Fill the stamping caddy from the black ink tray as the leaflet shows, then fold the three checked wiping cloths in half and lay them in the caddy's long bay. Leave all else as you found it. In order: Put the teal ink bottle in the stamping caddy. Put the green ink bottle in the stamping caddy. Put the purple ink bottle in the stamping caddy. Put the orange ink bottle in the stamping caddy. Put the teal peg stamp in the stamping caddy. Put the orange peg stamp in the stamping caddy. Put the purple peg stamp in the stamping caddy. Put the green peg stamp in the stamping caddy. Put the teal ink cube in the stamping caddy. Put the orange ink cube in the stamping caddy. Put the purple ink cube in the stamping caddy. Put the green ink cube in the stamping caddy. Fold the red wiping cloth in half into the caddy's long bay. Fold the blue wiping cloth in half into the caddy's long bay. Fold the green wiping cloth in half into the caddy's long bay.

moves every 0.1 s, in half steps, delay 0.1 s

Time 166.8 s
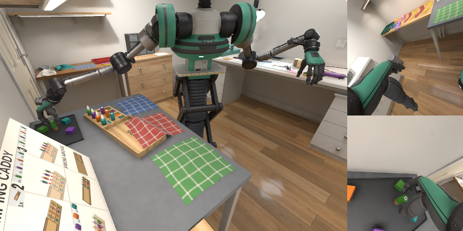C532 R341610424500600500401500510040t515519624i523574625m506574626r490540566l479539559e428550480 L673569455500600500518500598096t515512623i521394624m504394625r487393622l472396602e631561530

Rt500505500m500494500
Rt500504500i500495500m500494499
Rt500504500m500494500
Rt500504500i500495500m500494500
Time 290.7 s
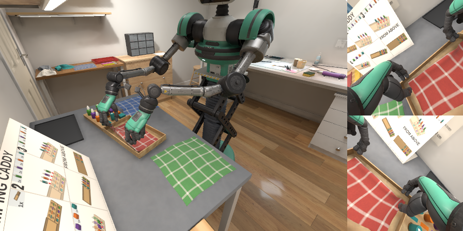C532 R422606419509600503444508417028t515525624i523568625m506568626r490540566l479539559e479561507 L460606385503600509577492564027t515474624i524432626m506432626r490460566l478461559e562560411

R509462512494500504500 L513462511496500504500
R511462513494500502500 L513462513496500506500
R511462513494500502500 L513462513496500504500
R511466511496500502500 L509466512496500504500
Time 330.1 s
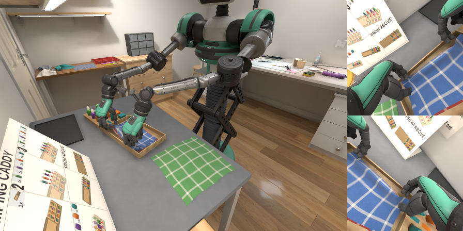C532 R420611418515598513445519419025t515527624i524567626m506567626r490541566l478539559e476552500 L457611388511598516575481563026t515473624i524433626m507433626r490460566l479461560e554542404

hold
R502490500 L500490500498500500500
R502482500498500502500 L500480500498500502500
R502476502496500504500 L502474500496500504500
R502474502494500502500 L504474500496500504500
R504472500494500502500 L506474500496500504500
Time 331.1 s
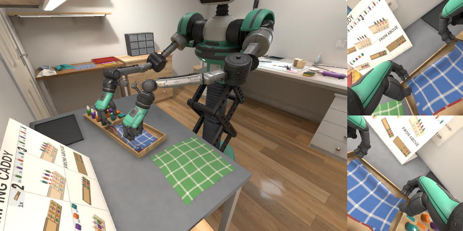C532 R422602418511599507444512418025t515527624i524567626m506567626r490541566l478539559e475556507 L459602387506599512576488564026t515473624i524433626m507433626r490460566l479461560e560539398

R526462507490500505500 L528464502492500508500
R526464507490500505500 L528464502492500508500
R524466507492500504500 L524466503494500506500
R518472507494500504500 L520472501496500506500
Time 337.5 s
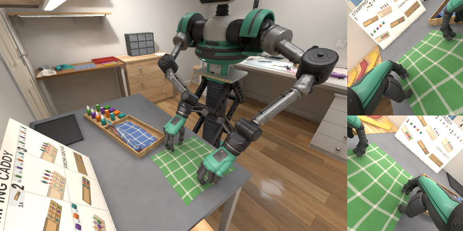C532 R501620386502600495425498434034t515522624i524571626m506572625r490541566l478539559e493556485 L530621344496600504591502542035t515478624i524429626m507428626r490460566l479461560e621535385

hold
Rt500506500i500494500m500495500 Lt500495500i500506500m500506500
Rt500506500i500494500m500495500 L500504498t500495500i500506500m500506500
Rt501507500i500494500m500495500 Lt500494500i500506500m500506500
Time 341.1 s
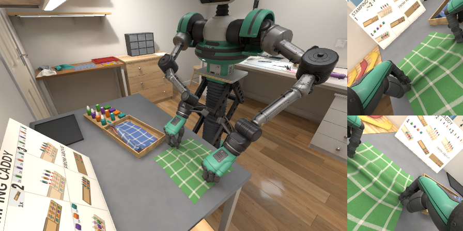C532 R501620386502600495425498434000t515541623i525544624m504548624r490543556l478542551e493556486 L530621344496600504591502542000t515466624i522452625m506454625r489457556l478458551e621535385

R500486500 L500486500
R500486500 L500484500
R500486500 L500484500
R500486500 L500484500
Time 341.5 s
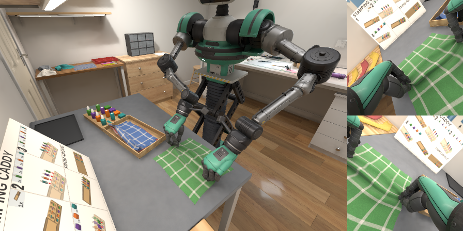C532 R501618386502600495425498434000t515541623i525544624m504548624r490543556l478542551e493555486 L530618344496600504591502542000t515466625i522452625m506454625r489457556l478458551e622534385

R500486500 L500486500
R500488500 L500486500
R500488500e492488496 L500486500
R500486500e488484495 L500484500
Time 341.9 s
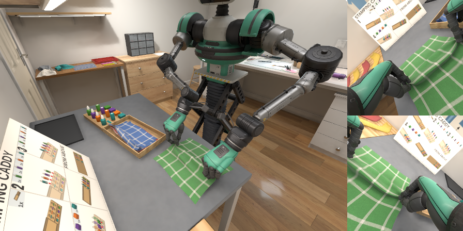C532 R501615386502600495425498434000t515542623i525544624m504548624r490543556l478542551e491554486 L530615344496600504591502542000t515466625i523452625m506454625r489457556l478458551e623533385

R500486500e488482495 L500484500
R502490500e494488496 L500488500
R500492500
hold
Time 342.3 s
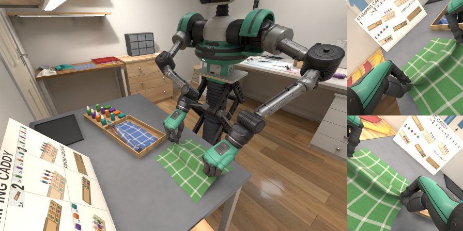C532 R501613386502600495425498434000t515542623i525545624m504547623r490543556l478542551e490551485 L530613344496600504591502542000t515466625i522452625m506454625r489457556l478458551e624532385

hold
hold
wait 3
R500490500 L500490502
R500482500 L500480502
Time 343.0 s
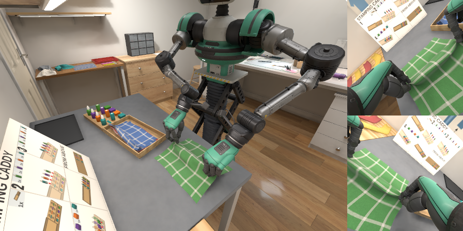C532 R501612386502600495425498434000t515542623i525545624m504547623r490543556l478542551e489551485 L530613344496600504591502542000t515466625i523452625m506454625r489457556l478458551e624532385

R500474502 L500472500
R500472502500498500500 L500472500500498500500
R500472500 L500472500
R500472500500498500500 L500472500500498500500
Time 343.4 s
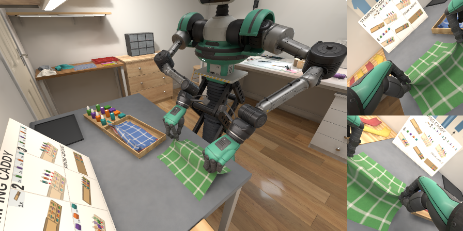C532 R501607386502600495425498434000t515542623i525545624m504547623r490543556l478542551e488550485 L530607344496600504590502543000t515466625i523452625m506454625r489457556l478458551e625530385

R500472500500498500500 L500472500
R500472500 L500470500500498500500
R500472500500498500500 L500470502500498500500
R498472502500498500500 L498472502
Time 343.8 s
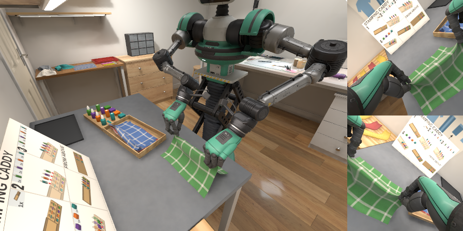C532 R501601386502600495426498433000t515542623i525545624m504547623r490543556l478542551e486548485 L530601344496600503590502544000t515466625i523452625m506454625r489457556l478458551e627528386

R498470502500498500500e488484501 L498472502502498500500
R498470502e488482499 L498470502
R498470502500498500500 L498468502500498500500
R496470502 L496468504
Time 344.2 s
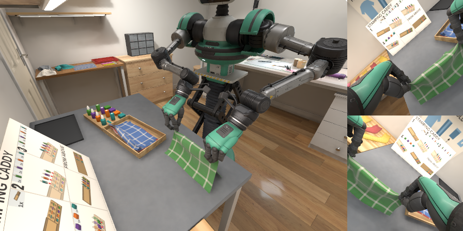C532 R501595387502600495427498432000t515542623i525545624m504547623r490543556l478542551e484546485 L530596345496600504589502545000t515466625i523452625m506454625r489457556l478458551e628526386

R494468502 L496466504
R494466502 L496468504
R494468502 L496468504
R496468502 L496468504500498500500
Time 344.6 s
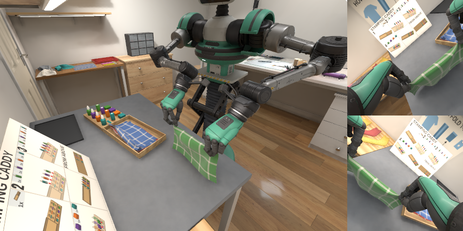C532 R500589387502600495427498432000t515542623i525545624m504547623r490543556l478542551e482543486 L529589345496600504589502546000t515466625i523452625m506454625r489457556l478458551e629525386

R496468504500498500500 L496466504
R494468504 L496468504
R494472502 L496472502
R496478502 L496476502
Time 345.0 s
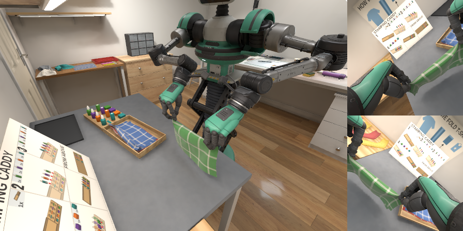C532 R499582388502600494428498431000t515542623i525545624m504547623r490543556l478542551e480541486 L528582346496600504589502546000t515466624i523452625m506454625r489457556l478458551e630523386

R498488502 L498486502
hold
R502498500
hold
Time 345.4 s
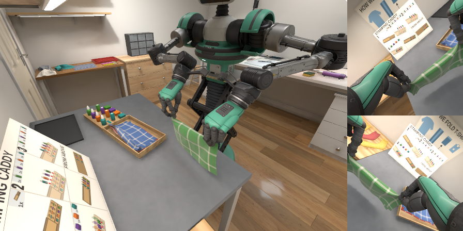C532 R499580388502600495428498431000t515542623i525545624m504547623r490543556l478542551e480540486 L528580346496600504589502546000t515466624i523452625m506454625r489457556l478458551e630523386

hold
hold
hold
hold
hold
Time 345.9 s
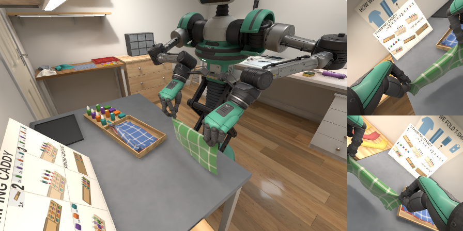C532 R499580388502600495428498431000t515542623i525545624m504547623r490543556l478542551e480540486 L528580346496600504589502546000t515466624i523452625m506454625r489457556l478458551e630523386

hold
R490498507500498500500 L492496508500498500500e498490498
R481496515 L483494517500496500500e492494496
R467494524500496500500 L472492528500496500500
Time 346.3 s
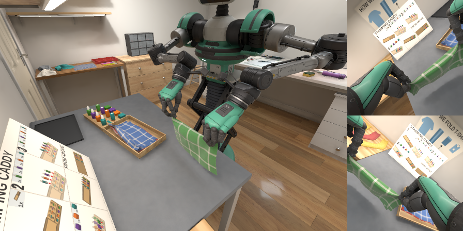C532 R498580389502600495428498430000t515542623i525545624m504547623r490543556l478542551e479540488 L527580347496600504588502547000t515466624i523452625m506454625r489457556l478458551e629522386

R460494528500494500500 L468494536500496500500
R458494530500494500500e464494536 L464492538500494500500
R458492530500494500500 L464492538500494500500
R458492530502494500500 L464492538500494500500
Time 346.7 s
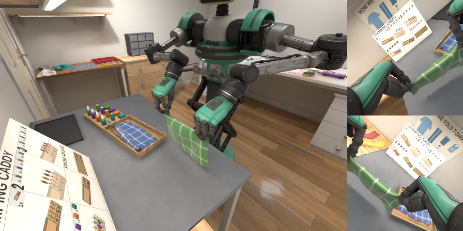C532 R490579394502600494431497428000t515542623i525545624m504547623r490543556l478542551e472540495 L520579355496600504586501550000t515466624i523452625m506454625r489457556l478458551e625524384

R458492530 L464490538500494500500
R458494532500496500500 L464492538
R458494532500494500500 L466494540500496500500
R458496534 L464496542500494500500
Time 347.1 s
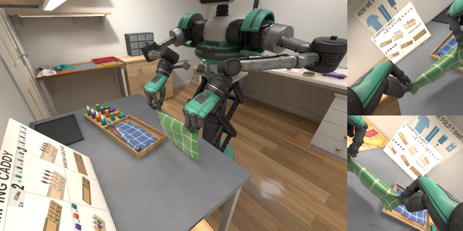C532 R482578400502600495433498426000t515542623i525545624m504547623r490543556l478542551e468539501 L514577361496600504585502553000t515466625i523452625m506454625r489457556l478458551e621525383

R458498536500496498500 L464498544e470502494
R458498538500494498500 L465500546500496500500e468502494
R456498541 L465498546500496500500e466504494
R456500539500496500500 L464500544500496500500
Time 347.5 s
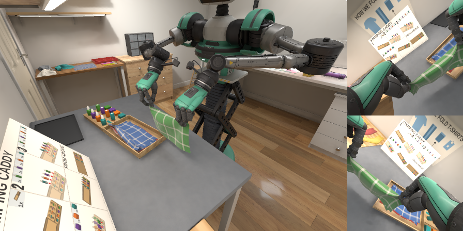C532 R473577408503600495436498423000t515542623i525545624m504547623r490543556l478542551e463539511 L507577370496600503583502556000t515466625i523452625m506454625r489457556l478458551e615525382

R458500538500496500500 L464500544500496500500
R458498538500496500500 L465500546500496500500
R458500538500496500500e487488547 L465500546500496500500
R458500538500496500500 L464498544500496500500
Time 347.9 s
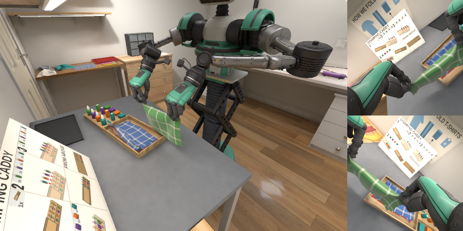C532 R463577417503600495438498421000t515542623i525545624m504547623r490543556l478542551e459538524 L499577381496600503581502559000t515466625i523452625m506454625r489457556l478458551e605528381

R456498539500496500500 L464498544500496500500
R456500539502496500500 L464500544500496500500
R456500539502494500500 L465500546500496500500
R458500538 L465500546500496500500
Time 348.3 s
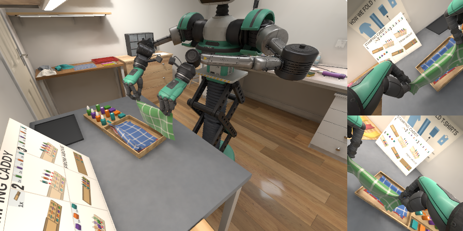C532 R456577424503600495440498420000t515542623i525545624m504547623r490543556l478542551e458537531 L492577389496600503579501561000t515466625i523452625m506454625r489457556l478458551e598530382

R458500538500496500500 L464500544498496500500e452502507
R462500536 L468502540500496500500
R464500532500498500500 L470500534500496502500
R471502524500498500500 L474502530
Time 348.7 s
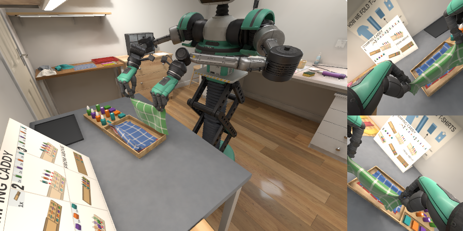C532 R447577432503600496443498418000t515542623i525545624m504547623r490543556l478542551e458535539 L485577398496600503578502563000t515466625i523452625m506454625r489457556l478458551e588531383

R475504519 L479502523
R479504517 L481504519
R479504517 L481504519
R477506517 L479506519
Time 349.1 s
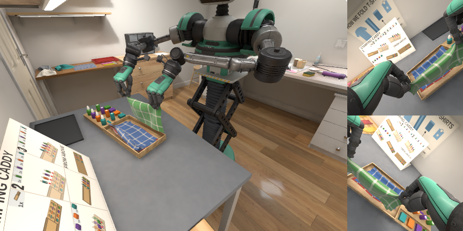C532 R441578436503600496444498417000t515542623i525545624m504547623r490543556l478542551e458534544 L480578404495600503577502564000t515466625i523452625m506454625r489457556l478458551e580533385

R479508517 L481508517
R483508515 L483508515
R487508511 L489510511
R492510504 L494510508
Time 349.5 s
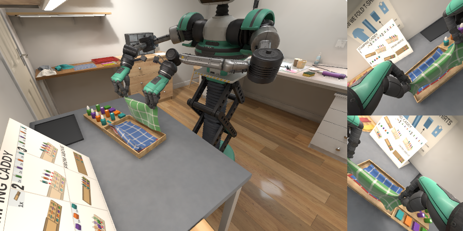C532 R437580440503600496444498417000t515542623i525545624m504547623r490543556l478542551e458534547 L476579407495600503577502564000t515466625i523452625m506454625r489457556l478458551e576534387

R498512500 L498512504
R500508500
hold
hold
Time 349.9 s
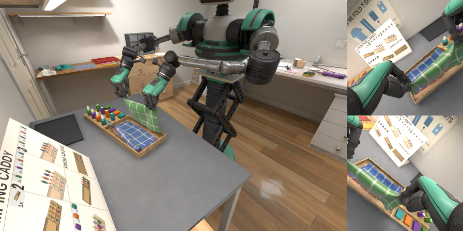C532 R436582440503600496444498417000t515542623i525545624m504547623r490543556l478542551e458535547 L475582408495600503577502564000t515466625i523452625m506454625r489457556l478458551e576535388

hold
hold
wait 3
R500506500 L502506500
R502514500 L504514502
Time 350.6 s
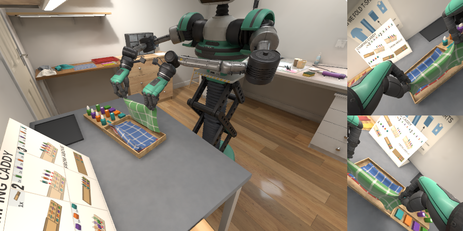C532 R436582440503600496444498417000t515542623i525545624m504547623r490543556l478542551e458535547 L475581408495600503577502564000t515466625i523452625m506454625r489457556l478458551e576535388

R502520502 L504520502500500498500e500500500
R502518502 L502520502
R500518500 L500518502
R500520498502498498500e498500496 L500520502502500498500
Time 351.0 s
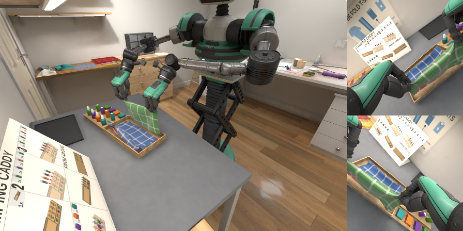C532 R436585440503600496444498417000t515542623i525545624m504547623r490543556l478542551e459536547 L476585408496600503577502564000t515466625i523452625m506454625r489457556l478458551e576536388

R500520498 L500520500
R498518498 L500522498
R496516496502500500500 L498520498502500500500
R496518496 L498520498502498498500
